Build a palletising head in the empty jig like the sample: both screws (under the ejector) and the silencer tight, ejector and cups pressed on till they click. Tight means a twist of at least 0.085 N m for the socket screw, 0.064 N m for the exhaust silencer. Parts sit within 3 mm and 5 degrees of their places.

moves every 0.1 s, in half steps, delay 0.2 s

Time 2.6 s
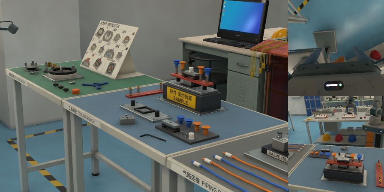C515 R377585621500600500508500400110e318488673

hold
B503500500
B512500500
B526500500
B539500500
B550500500
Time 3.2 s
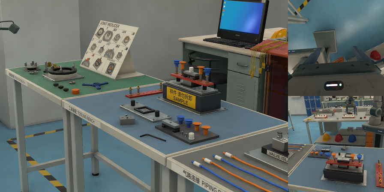C515 R380585621501600500508500400110e319488673

B559500500
B566500499
B570500499
B570500499
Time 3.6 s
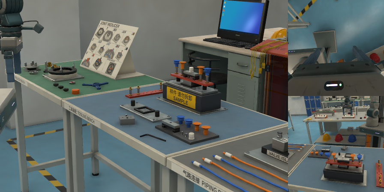C515 R404585623500600500508500400110e344488675

B568500500
B563500500
B557500500
B547500500
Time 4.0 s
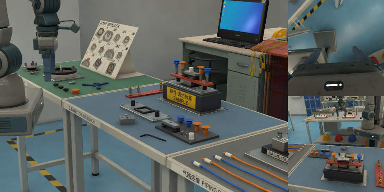C515 R431585625500600500508500400110e371488677

B536500500
B522500500
hold
hold
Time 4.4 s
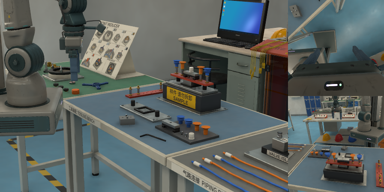C515 R447586627500600500508500400110e387488678

hold
hold
hold
hold
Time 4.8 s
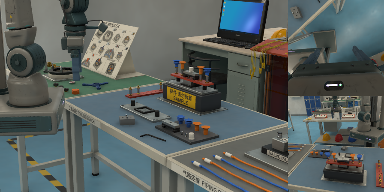C515 R447585627500600500508500400110e387488678

R501500502
R507496517499496498500
R515490537501492496500
R530482570501486491500
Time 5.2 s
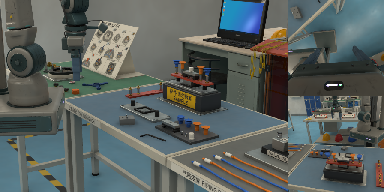C515 R447585627500600500508500400110e387488678

R542478598503482489500
R550474616504480486500
R550472623504478486500
R552470622504476484500
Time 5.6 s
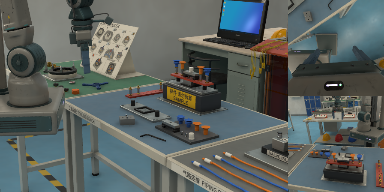C515 R454581645508600501520500402110e378489681

R552470624506476486500
R552470624506478486500
R554470624508478485500
R553470626508476485500
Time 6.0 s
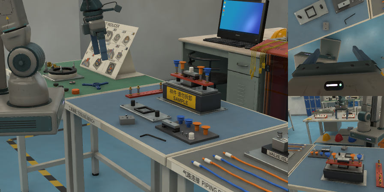C515 R464575670517598505535499406110e373490680

R552470624509476487500
R550472616509478487500
R544476604507482489500
R532482578506486492500
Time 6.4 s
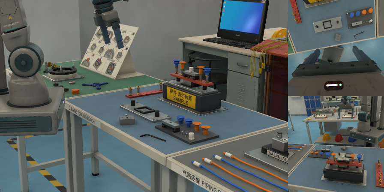C515 R474569694524596513549500413110e376489680

R521488550505490494500
R511494524
hold
hold
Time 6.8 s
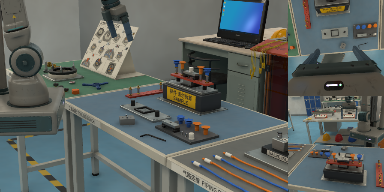C515 R479567705527595518556500417110e380489680

hold
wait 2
R500518494499504502460
R502542487497508505460
R504578478495516510473
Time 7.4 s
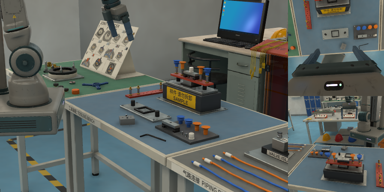C515 R479567706527595518556500417109e380489680

R506606471492522515500
R507626467491526517500
R507630467491526517500
R504632465491526519500
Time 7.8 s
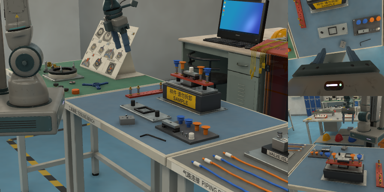C515 R480584701521597511545501411069e393488682

R504630465491526519500
R507630467493526519500
R505626469495526518500
R503610474496518514500
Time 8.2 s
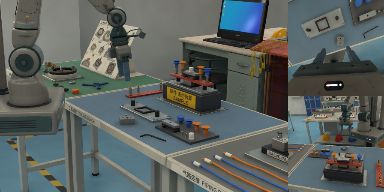C515 R481610694509600503528500404069e417491684

R502588480496510507500
R501560491499504502500
R499540496
R500520500
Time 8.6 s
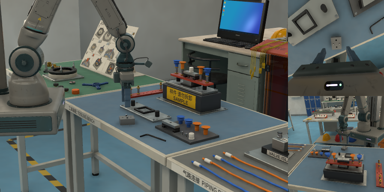C515 R482631690500600500517500402069e436499685

hold
hold
hold
hold
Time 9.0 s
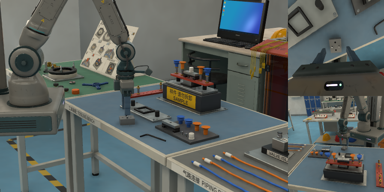C515 R482635690500600500517500401069e439500685

R502512499
R502524501
R502536501
R502536501
R500530500
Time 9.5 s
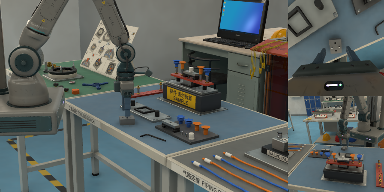C515 R483637690500600500517500401069e441501686

R502522499
hold
hold
hold
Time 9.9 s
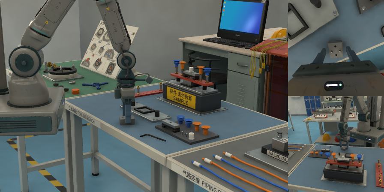C515 R483644690500600500517500401069e447505686

R498500501498500501460
R500500500498500501460
R500500500500500500460
R500500500500500500490
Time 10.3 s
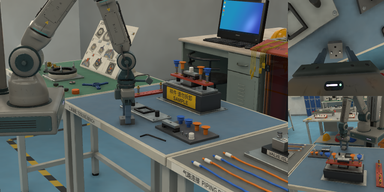C515 R483644690500600500517500401043e447505687

R500500500500500500490
R500500500500500500490
hold
R500500500
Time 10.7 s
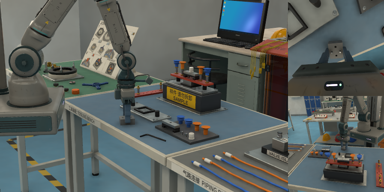C515 R483644690500600500517500401044e447505687

hold
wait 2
R501488504
R506474513500504500500
R519464536499534498500
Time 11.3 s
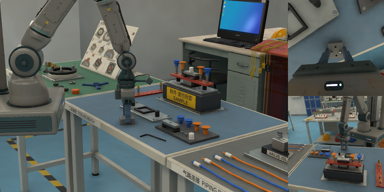C515 R483643690500600500517500401044e446505687

R533462559499568498500
R543466579500594500500
R547470586500604500500
R548476588499608498500
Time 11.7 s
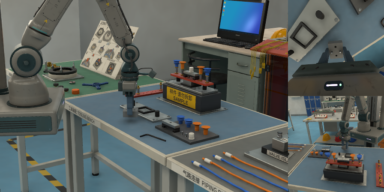C515 R487637698500600500487500401044e443503692

R545480587499602498500
R539492574499576498500
R529504554501546498500
R515518529502522499500
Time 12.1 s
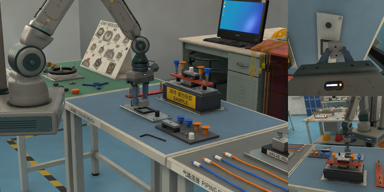C515 R496632716500600500425500433044e441506707

R505522511
R500516500500500500500
hold
hold
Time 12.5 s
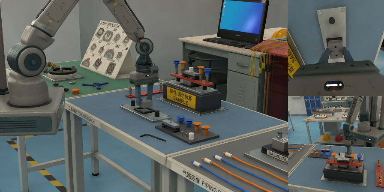C515 R499636721500600500417500445044e443509714

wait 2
R500500500
R501504502
R501506504
R502508506
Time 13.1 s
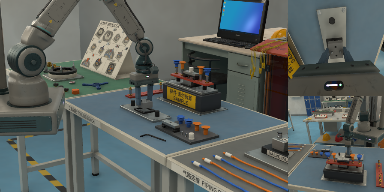C515 R499636721500600500417500444044e444510714

R501508504
R501510504
R501510502
R500510500
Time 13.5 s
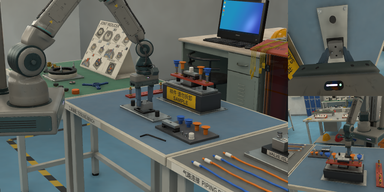C515 R499638722500600500417500444044e445511715

R500508500
R500510500
R500510500
R499510498
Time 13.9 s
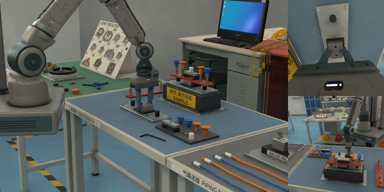C515 R499640722500600500417500444044e446512715

R500498500
hold
hold
hold
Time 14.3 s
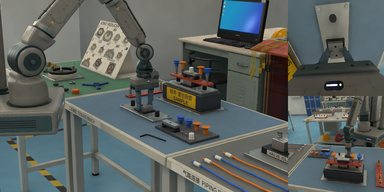C515 R499641722500600500417500444044e447513715

hold
hold
R500500500500500500513
hold
R499500498
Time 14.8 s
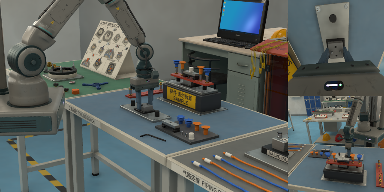C515 R499641722500600500417500444055e446513715

hold
hold
R500488500
R501472502
R501454518500494500500
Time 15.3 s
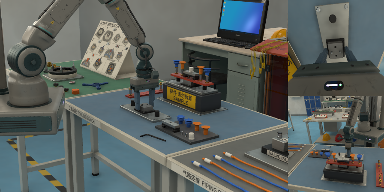C515 R499641722500600500417500444057e447513715

R502444541500484500514
R506448574500460500500
R508462602500436500500
R510478620501420502500
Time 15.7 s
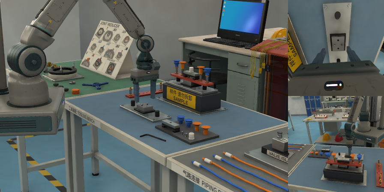C515 R500630730500600500425500434071e441509716

R509488627501416502500
R509492625500416500500
R509494625500416500500
R509496627500416500500
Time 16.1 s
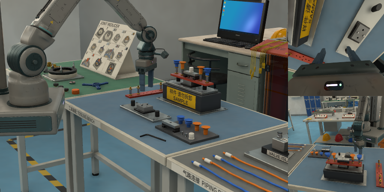C515 R501627751500600500464500407071e441511720

R509500627501416502500
R508502623501418502500
R508506621502422499500
R506512603502444499500
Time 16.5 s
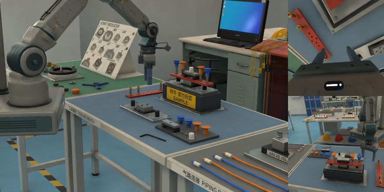C515 R503626776499600499522500402071e445519728

R506518580502472499500
R503524545500492500500
R501526518
R501520502
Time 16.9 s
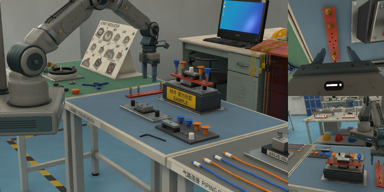C515 R504629796500600500553500415071e450533738

hold
hold
hold
R500500500
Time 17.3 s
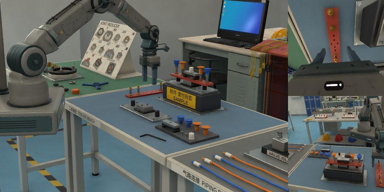C515 R504632796500600500552500415071e451534738

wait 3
R499516504
R501536510
R501554510
R502556506
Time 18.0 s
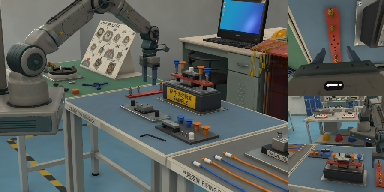C515 R504634796500600500552500415071e451535739

R501546502
R500532500501500498500
R500516500
hold
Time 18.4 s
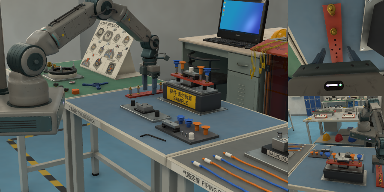C515 R505644798500600500552500415071e453541742

hold
R500500500500500500460
R500498500500500500460
R500500500500500500460
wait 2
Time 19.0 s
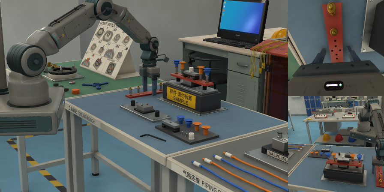C515 R505645798501600500552500415071e453542742

R499498498500500500460
R499498498500500500490
R500498500500500500490
R500498500500500500490
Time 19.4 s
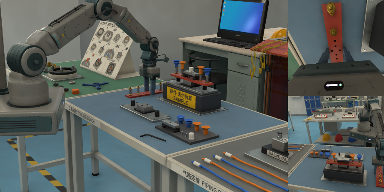C515 R505645798501600500552500415044e453542742

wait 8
R499482498
R497462497500502500500
R484432488500516500500
R470412476500532500500
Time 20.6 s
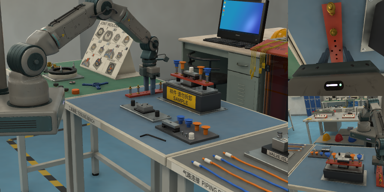C515 R504642797501600500552500415044e453540741

R449410455500550500500
R434422434500562500500
R428444413501566502500
R434460399501568502500
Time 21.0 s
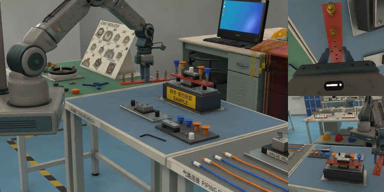C515 R495627790501600500524500403044e443523735

R449480386500568500500
R463490379498568501500
R485502375498568501500
R508508374501568502500
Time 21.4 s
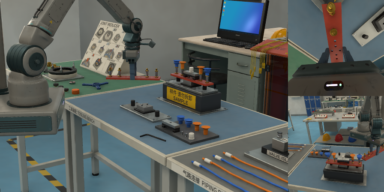C515 R484622768501600501477501403044e431508725

R530514378500568500500
R549516385500568500500
R565520397498564501500
R572522407498558501500
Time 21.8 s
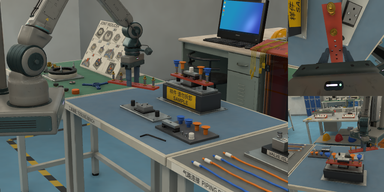C515 R488624747500600501440501420044e431504719

R568524427500538500500
R552524451
R530526474
R512526490
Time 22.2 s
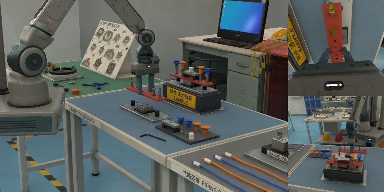C515 R501629730500600501417500445044e439508716

R500516500
hold
hold
hold
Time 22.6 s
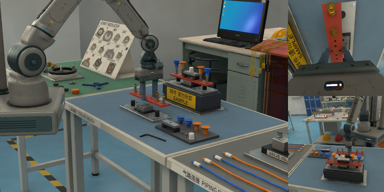C515 R504633728500600501417500444044e444511716

R500498500
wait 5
R500500500
hold
hold
hold
R490498486
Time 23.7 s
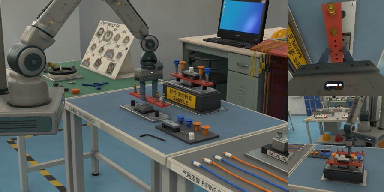C515 R504634728500600501417500444044e444511716

R482500474498500501500
R477502467
R481502472
R488500483
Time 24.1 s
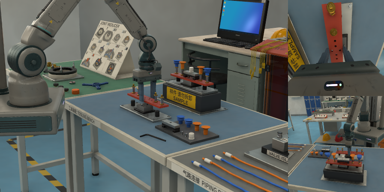C515 R501634724500600500417500444044e443510714

R494498494
hold
hold
hold
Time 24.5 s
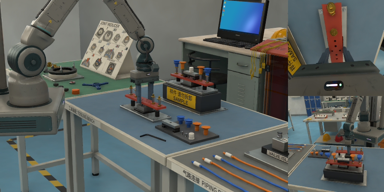C515 R499634722500600500417500444044e443509713

hold
R500502500499498498500
R501506498
R499508498
R499508498
R500510500
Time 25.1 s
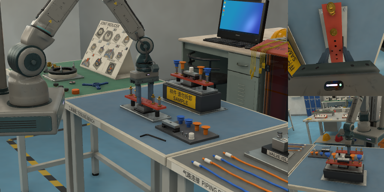C515 R499635722501600499417500444044e443510714

R500510500
R500510500
R500508500
hold
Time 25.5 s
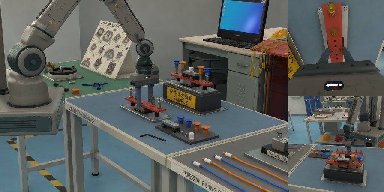C515 R499637722501600500417500444044e445511714

R500498500
hold
hold
hold
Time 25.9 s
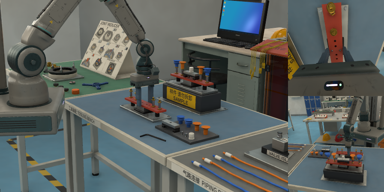C515 R500637722500600500417500444044e445511714

hold
hold
R499500498500500500512
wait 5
R500494500
